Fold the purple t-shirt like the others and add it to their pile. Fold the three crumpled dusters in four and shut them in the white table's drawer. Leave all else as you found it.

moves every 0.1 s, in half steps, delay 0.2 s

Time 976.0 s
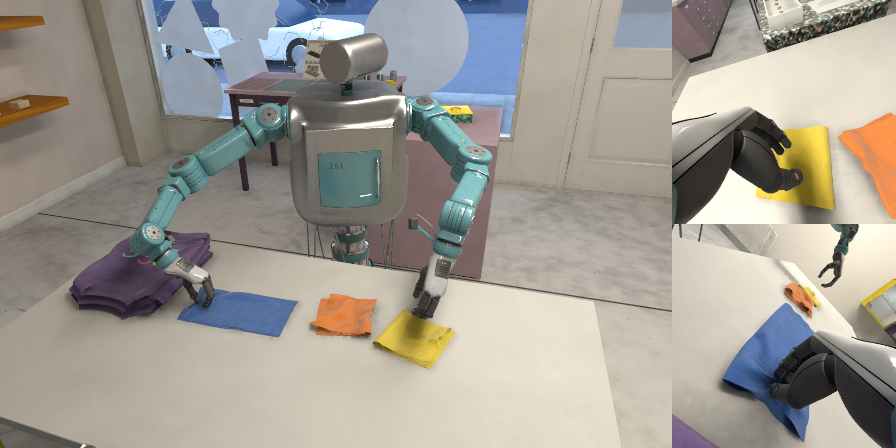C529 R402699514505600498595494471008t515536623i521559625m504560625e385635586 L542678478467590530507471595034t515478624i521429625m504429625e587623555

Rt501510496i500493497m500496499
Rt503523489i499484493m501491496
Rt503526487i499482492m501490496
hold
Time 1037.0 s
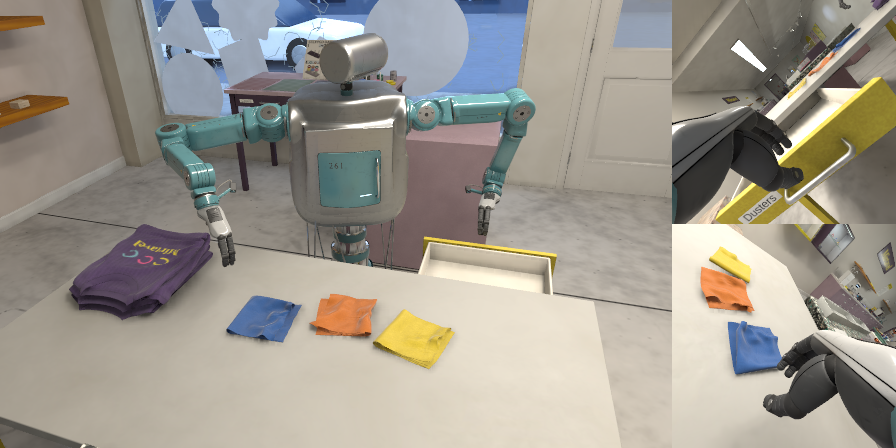C529 R421668522500600500544500410040t515519624i522574625m504574625e372615605 L617702606485589457529545584034t515478625i521429626m504428625e641602635

L500490500502500500500
hold
hold
L489498468t500502500i500499500m500499500
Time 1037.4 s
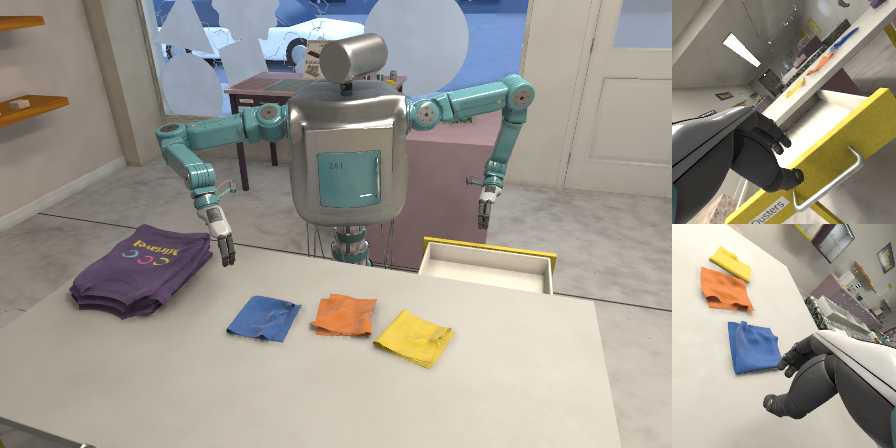C529 R421668522500600500544500410040t515519624i522574625m504574625e372615605 L617698606486591460530542586036t515478625i521428626m504428625e640596636

L476498435498500500500i500498500m500498500
L473498423t500502500
L473496423498500502500t500502500m500498500
L473496423498500502500t500502500i500498500m500498500
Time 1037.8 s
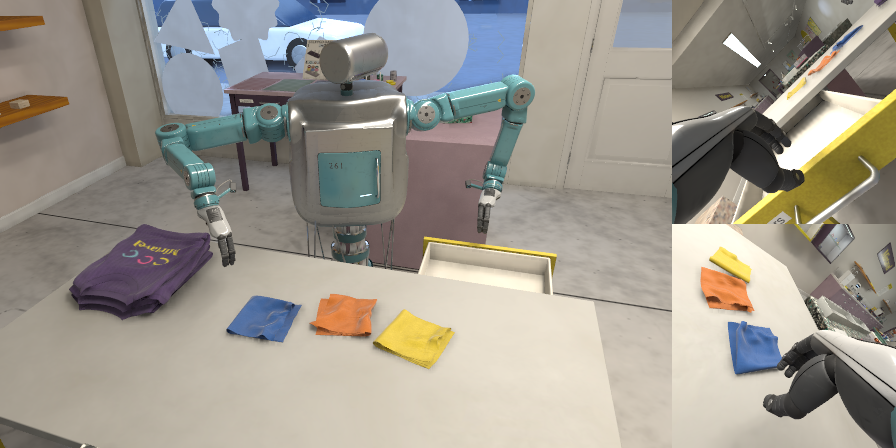C529 R421668522500600500544500410040t515519624i522574625m504574625e372615605 L614698597486590460530543585038t515480625i521426626m504427625e640596636

L471496423496500502500t500502500
L471494427t500502500i500498500m500498500
L471492427t500502500
L468488431502500498500t500503500i500497500m500497500
